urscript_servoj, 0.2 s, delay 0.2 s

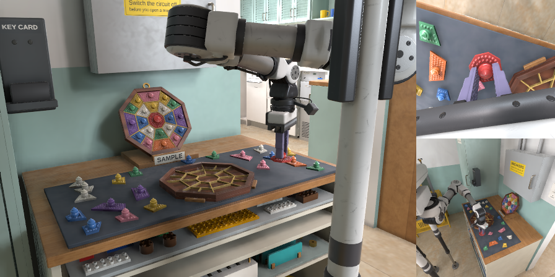R joints -74 99 103 140 94 75 72, 550 33 78, 0 1 -100, -68 74 0, 25. Torso joints 649. Base. Camera -309 513 365, 93 -29 -24, -30 -95 -3
servoj([-1.2894, 1.7248, 1.7934, 2.4402, 1.6477, 1.3131, 1.2521])
rq_move(198)
set_torso([0.649])
set_base([0.000, 0.000, 0.0000])

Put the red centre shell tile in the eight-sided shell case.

servoj([-1.5378, 1.7645, 1.7678, 2.3279, 1.5680, 1.2956, 1.4919])
rq_move(255)
